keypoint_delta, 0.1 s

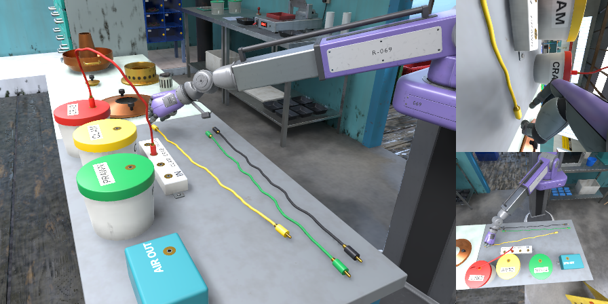R -236 479 1127, -43 67 60, -81 -1 -58, 12, tips 15 26 122, 15 69 123, 7 36 86, -8 32 78, -18 32 71. Base. Camera 521, 0 47 88, 100 0 0

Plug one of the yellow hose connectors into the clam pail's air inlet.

R492505503508500504500500501t500500500i500500500m500500500r500500499l500500500
